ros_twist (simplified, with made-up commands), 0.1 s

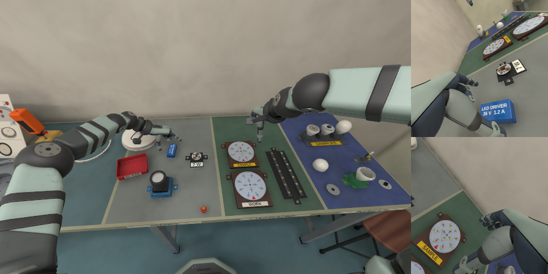R 516 -203 1072, 0 0 -100, 100 0 0, 81, tips 13 -10 103, 18 89 104, 3 90 105, -11 90 102. L 610 124 908, -16 -26 -95, -38 91 -18, 61, tips 12 10 103, 13 -89 104, 5 -36 62, -8 -33 55. Base. Camera 135 -5 1454, 68 -5 -73, -7 -100 0

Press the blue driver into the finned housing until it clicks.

right_twist: {linear: {x: 0.000, y: 0.000, z: 0.000}, angular: {x: 0.00, y: 0.00, z: 0.00}}
right_gripper: {position: 0.081}
right_thumb: {thumb_x: 0.000, thumb_y: 0.000, thumb_z: 0.000}
right_index: {index_x: 0.000, index_y: 0.000, index_z: 0.000}
right_middle: {middle_x: 0.000, middle_y: 0.000, middle_z: 0.000}
right_ring: {ring_x: 0.000, ring_y: 0.000, ring_z: 0.000}
left_twist: {linear: {x: 0.000, y: 0.000, z: 0.000}, angular: {x: 0.23, y: -0.35, z: -0.58}}
left_gripper: {position: 0.061}
left_thumb: {thumb_x: 0.000, thumb_y: 0.000, thumb_z: 0.000}
left_index: {index_x: 0.000, index_y: 0.000, index_z: 0.000}
left_middle: {middle_x: 0.000, middle_y: 0.000, middle_z: 0.000}
left_ring: {ring_x: 0.000, ring_y: 0.000, ring_z: 0.000}
cmd_vel: {linear: {x: 0.000, y: 0.000}, angular: {z: 0.00}}
